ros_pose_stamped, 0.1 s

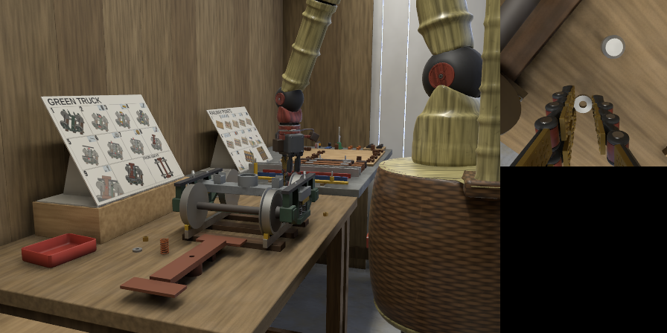R 464 -210 63, 0 0 -100, 71 -71 0, 19. Base. Camera 62 1103 364, 37 -92 -16, -93 -37 -1
pose: {position: {x: 0.4637, y: -0.2105, z: 0.0632}, orientation: {x: 0.924, y: 0.383, z: 0.000, w: 0.002}}
gripper: {position: 0.0187}
base: {forward: 0.0000, left: 0.0000, turn_left: 0.000}

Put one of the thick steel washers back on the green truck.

pose: {position: {x: 0.4588, y: -0.2038, z: 0.1208}, orientation: {x: 0.931, y: 0.366, z: 0.002, w: 0.000}}
gripper: {position: 0.0095}
base: {forward: 0.0000, left: -0.0001, turn_left: 0.000}
